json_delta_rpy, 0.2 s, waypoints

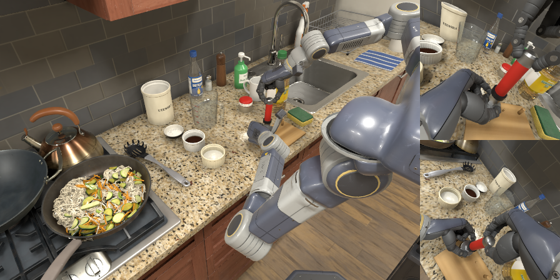R 501 -97 199, 0 0 -100, 89 45 0, 15, tips 8 32 123, 23 58 124, 6 65 125, -9 40 60, -21 39 54. L 503 -93 79, 23 -84 -49, -97 -26 -1, 16, tips 18 -26 125, 17 -69 125, 6 -43 73, -9 -40 64, -21 -40 58. Base. Camera -38 622 759, 60 -48 -64, -66 -75 -4

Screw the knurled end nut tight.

{"right": {"position": {"x": 2.2, "y": -1.4, "z": -0.2}, "rotation": {"roll": -0.1, "pitch": 0.0, "yaw": -22.8}, "grip": 0.01, "thumb": {"thumb_x": 13.8, "thumb_y": 30.2, "thumb_z": -13.1}, "index": {"index_x": -2.5, "index_y": -11.8, "index_z": -4.6}, "middle": {"middle_x": -1.0, "middle_y": -19.0, "middle_z": -9.0}, "ring": {"ring_x": -0.6, "ring_y": 0.6, "ring_z": -1.7}, "little": {"little_x": 0.3, "little_y": -0.1, "little_z": -1.2}}, "left": {"position": {"x": 0.9, "y": 1.0, "z": -6.5}, "rotation": {"roll": 0.1, "pitch": 0.2, "yaw": 0.5}, "grip": 0.15, "thumb": {"thumb_x": -2.9, "thumb_y": -1.0, "thumb_z": -0.2}, "index": {"index_x": -1.8, "index_y": -0.2, "index_z": -0.1}, "middle": {"middle_x": 0.0, "middle_y": 0.0, "middle_z": -0.7}, "ring": {"ring_x": -0.1, "ring_y": -0.5, "ring_z": -0.6}, "little": {"little_x": -0.6, "little_y": -0.2, "little_z": -0.8}}, "base": {"forward": -0.2, "left": -0.9, "turn_left": 0.0}}
